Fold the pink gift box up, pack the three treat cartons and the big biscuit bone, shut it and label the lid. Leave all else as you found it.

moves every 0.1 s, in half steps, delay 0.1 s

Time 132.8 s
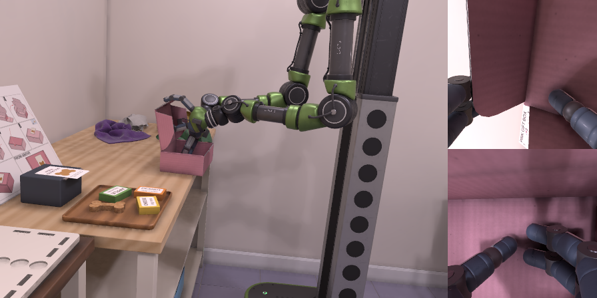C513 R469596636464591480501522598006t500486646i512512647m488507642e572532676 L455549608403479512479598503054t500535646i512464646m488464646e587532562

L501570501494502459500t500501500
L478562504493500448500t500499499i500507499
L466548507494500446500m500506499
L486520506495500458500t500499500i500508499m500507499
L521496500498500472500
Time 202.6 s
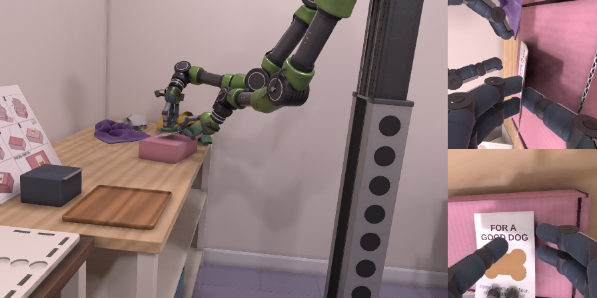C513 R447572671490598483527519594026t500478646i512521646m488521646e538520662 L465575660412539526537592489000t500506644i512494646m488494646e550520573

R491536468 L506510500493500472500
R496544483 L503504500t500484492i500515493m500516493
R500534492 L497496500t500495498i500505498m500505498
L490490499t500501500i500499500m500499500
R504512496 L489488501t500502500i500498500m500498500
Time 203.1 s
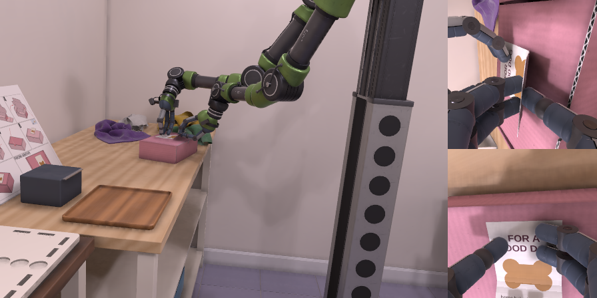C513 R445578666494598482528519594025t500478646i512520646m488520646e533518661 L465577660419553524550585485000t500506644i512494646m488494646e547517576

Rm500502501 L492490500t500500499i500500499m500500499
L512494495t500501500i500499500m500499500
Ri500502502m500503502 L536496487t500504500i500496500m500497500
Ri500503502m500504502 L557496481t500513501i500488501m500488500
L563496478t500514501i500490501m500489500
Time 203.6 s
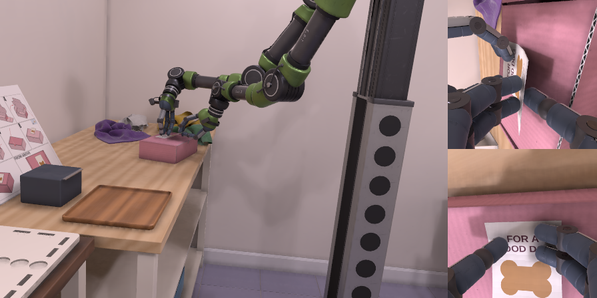C513 R445578666494598483528518594024t500478646i512519645m488519646e533518661 L467576659419553524551585485002t500510644i512490646m488491646e547517576

Ri500504503 L550496483t500509501
Ri500505503m500504502 L528498490500500500500t500503500i500497500
Rm500504502
Ri500505503m500504502
hold
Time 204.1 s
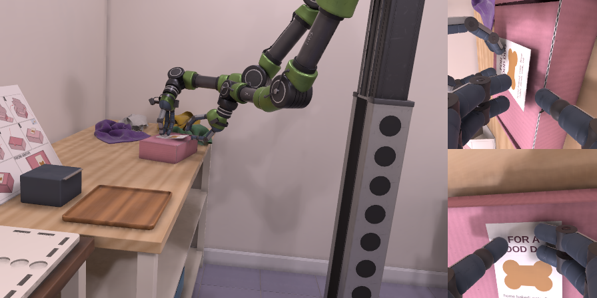C513 R445578666494598483528518594025t500478646i512519646m488520646e533518661 L474575657419553524551585485022t500521645i512481647m488481646e552521571

Ri500506503m500505502
hold
Ri500507503
L500500497
Ri500507502
Ri500508502m500505501
Rm500506501 L499500499
hold
Ri500508503
Ri500508503
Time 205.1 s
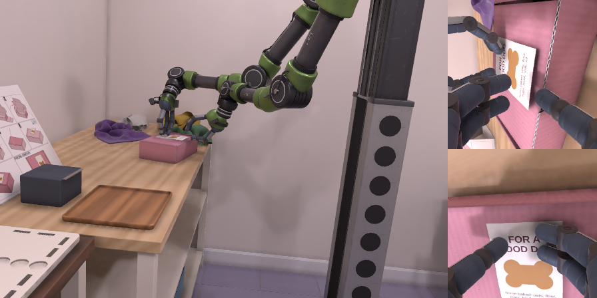C513 R445578666494598483528518594026t500478646i512520646m488521646e533518661 L474576657419553524551585485022t500521645i512481647m488481646e552521571

hold
Ri500509503
R504514498501500499500m500506502 L502494486502500504500t500501500i500498500m500499500
R503514497507500495500 L502484462503502511500
R503516497514500494500 L501476431507502519500t500503500i500496500m500496500
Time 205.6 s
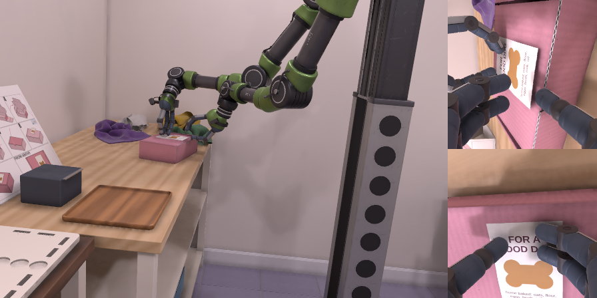C513 R445578666494598483528518594026t500478646i512520646m488521646e533518661 L474575656418552525550585485023t500521645i512480647m488481647e552522571

R504516496518502492500i500510503 L495466404508502526500
R504516496521502492500 L484462392513500525500t500505500i500495500m500495500
R503516497521502492500 L467462390514496518500
R505506497518502492500i500511504 L455464395515494508500t500506500i500495500m500495500
R510488498 L445466400514494502500m500496500
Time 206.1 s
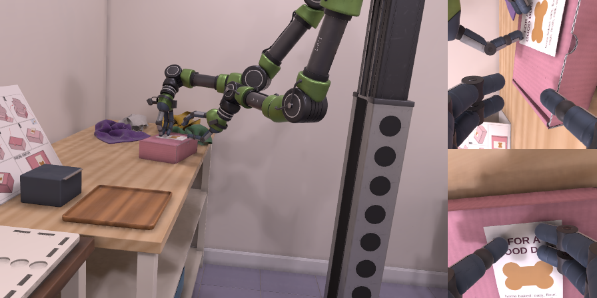C513 R445579665498600497529504595026t500478646i512520646m488521646e533518658 L471568638412539528538592492034t500526645i512475647m488475647e560529554

R528480496505500497500m500506502 L442468403513494498500t500505500i500495500m500494500
R550486489m500501500 L444468404513494498500i500496500
R560502484i500498499m500496499 L448468405513492498500t500504500i500495500m500495500
R550522483i500493497m500495498 L453470412513494498500
R531530490i500492497m500496499 L464478430510494498500
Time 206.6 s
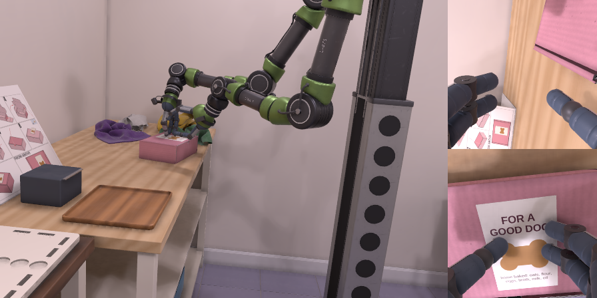C513 R451578664500600500530500596031t500478646i512528649m488524648e539522656 L459562619412538528540592501047t500532645i512469647m488468647e563531543

R514524494 L476486457
R508508497i500496500
R512486495i500496500
R528478490 L499500499
R553480483i500497500
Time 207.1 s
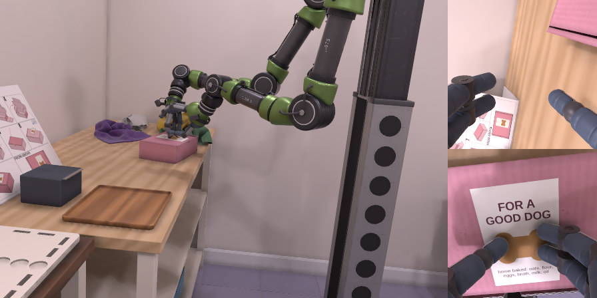C513 R454579663500600500530500595026t500478645i512521647m488522647e542523654 L455560612412538528540591505049t500534645i512467647m488467647e563531541

R563498478i500499500
R556524483i500501500
R535534488
hold
R507504498502500504500
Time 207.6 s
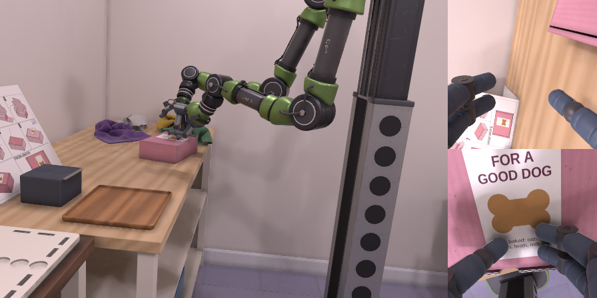C513 R463580660499600500530500596026t500478645i512521646m488522647e551527652 L456560612411537527540591505049t500534645i512467647m488467647e564532541

R510480498503500511500
R511456515505500518500t500497501i500503501m500502500
R512434543507500525500t500497500
R514428574508500526500t500495500i500505500m500504500
R515436597508500526500t500497500
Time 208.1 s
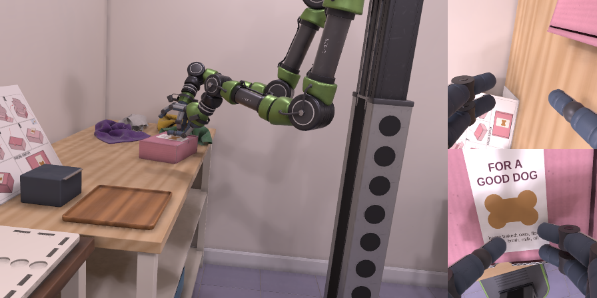C513 R464573664489599503530500595030t500476646i512523647m488523647e556529651 L455560612411538527540591505049t500534645i512467647m488467647e563532541

R514444613510500525500t500495500i500505500m500505500
R513448620508500524500
R514450622508500524500t500495500i500505500m500506500
R514448622508500524500m500504500
R514452613508500524500t500496500i500505500m500505500
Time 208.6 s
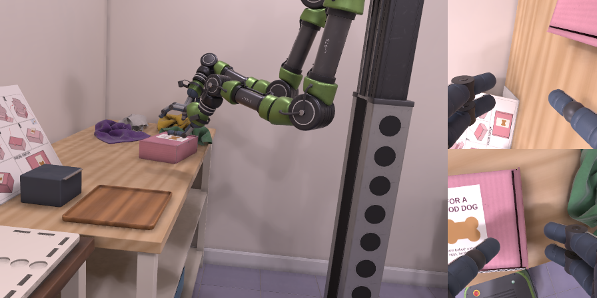C513 R466562686472596508529500596043t500469646i512529647m488529647e559529655 L455560612411538527540591505049t500534645i512467647m488467647e563531541

R512456600508500521500m500503500
R511466574505500515500
R507480544
R504490520
hold
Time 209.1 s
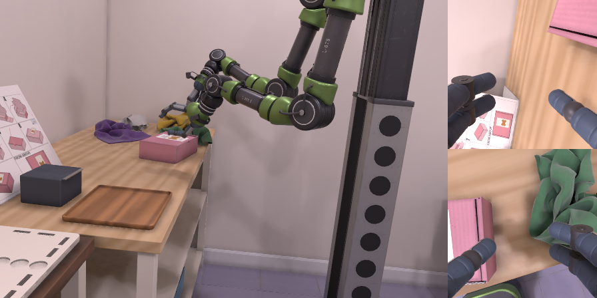C513 R468556703462592511529501596049t500466646i512533647m488533647e559528660 L455560613411538527540591505049t500534645i512467647m488467647e564531541

hold
R503498497501500501500
hold
hold
hold
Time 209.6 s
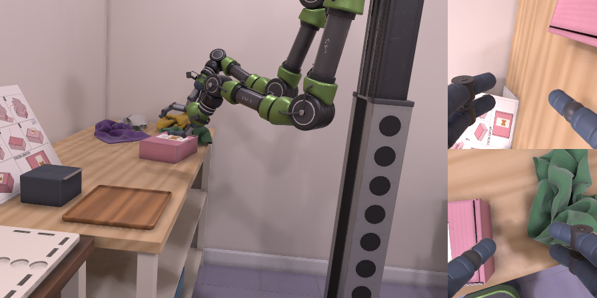C513 R468556703461591512529500596050t500466646i512533647m488533647e559528661 L455560612411538527540591505049t500534645i512467647m488467647e564531541

hold
hold
L503498497
hold
hold
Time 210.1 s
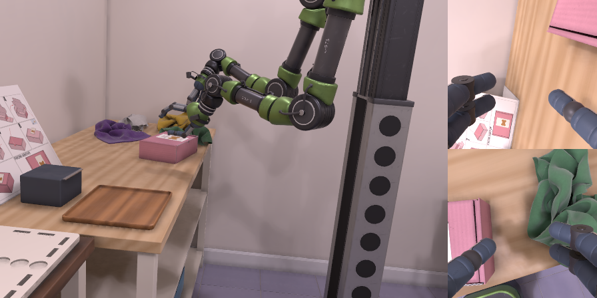C513 R468556703461591512529500596050t500466646i512533647m488533647e559528661 L455560612411538527540591505049t500534645i512467647m488467647e564531541

hold
R501498499
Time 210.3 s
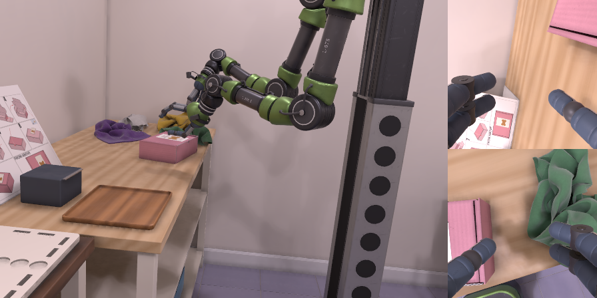C513 R468556703461591512529500596050t500466646i512533647m488533647e559528661 L455560612411538527540591505049t500534645i512467647m488467647e564532541

done
